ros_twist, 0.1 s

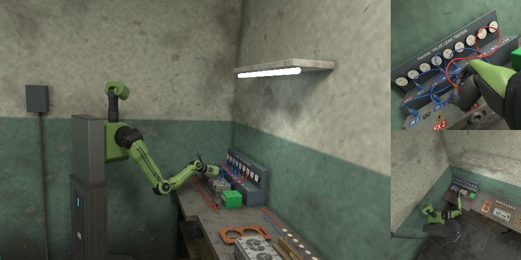R 679 -321 924, 80 36 -48, 41 -91 0, 1, tips 18 35 105, 19 57 108, 7 45 63, -11 43 56. Base. Camera -709 -1416 1513, 71 68 -16, 70 -72 5

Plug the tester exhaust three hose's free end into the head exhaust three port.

twist: {linear: {x: 0.002, y: 0.009, z: 0.000}, angular: {x: 0.00, y: 0.00, z: 0.00}}
gripper: {position: 0.000}
thumb: {thumb_x: 0.000, thumb_y: 0.000, thumb_z: 0.000}
index: {index_x: 0.000, index_y: 0.000, index_z: 0.000}
middle: {middle_x: 0.000, middle_y: 0.000, middle_z: 0.000}
ring: {ring_x: 0.000, ring_y: 0.000, ring_z: 0.000}
cmd_vel: {linear: {x: 0.000, y: 0.000}, angular: {z: 0.00}}
